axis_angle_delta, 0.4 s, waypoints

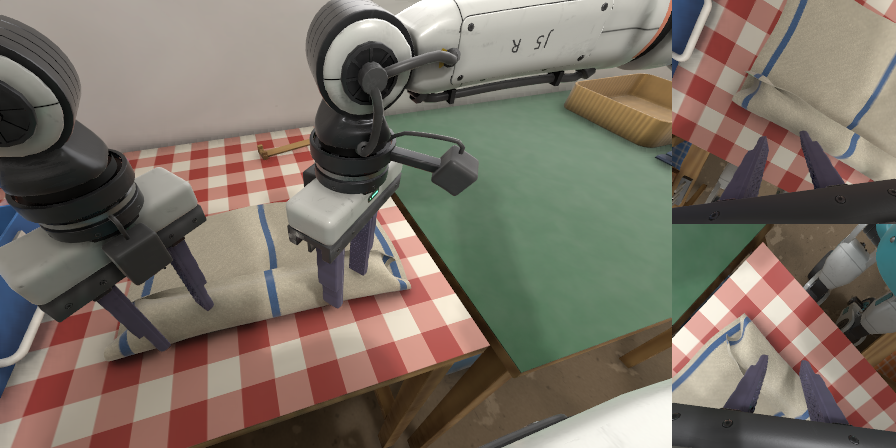R 351 -111 70, 0 0 -100, -59 81 0, 48. L 364 89 70, 0 -1 -100, 59 -81 1, 48. Base. Head -19 45. Camera 147 -26 390, 67 -23 -71, -33 -95 0

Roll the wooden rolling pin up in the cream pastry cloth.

right position: 1.0 -0.1 -1.4
left position: 1.1 -0.1 -1.4; rotation: 0.25 0.74 0.62 0.1
base: 0.0 0.0 0.0
